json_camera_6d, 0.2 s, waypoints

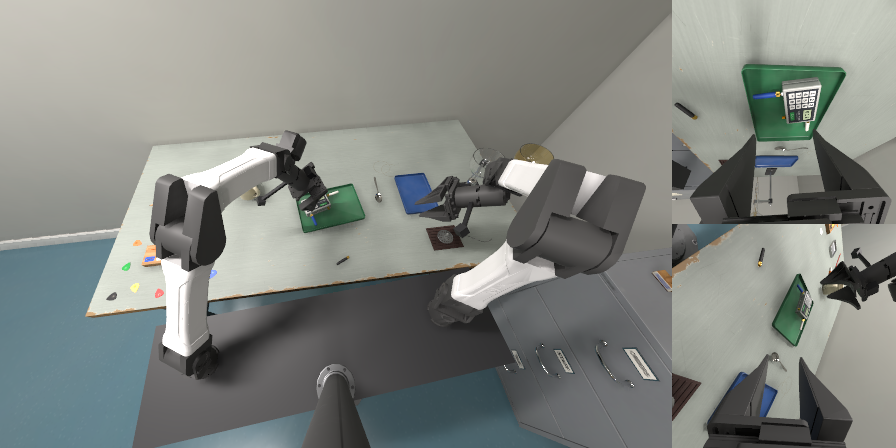R 248 -43 654, -70 1 72, -45 -78 -43, 40. L -97 -79 754, 44 24 86, -41 -80 43, 75. Camera 729, 0 -50 -87
{"right": {"position": [0.248, -0.043, 0.654], "rotation": [-0.556, 0.622, -0.551, -0.452, -0.783, -0.427], "gripper": 0.040}, "left": {"position": [-0.097, -0.079, 0.754], "rotation": [-0.796, 0.548, 0.257, -0.413, -0.802, 0.432], "gripper": 0.075}}

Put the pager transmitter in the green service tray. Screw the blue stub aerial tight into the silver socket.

{"done": true}
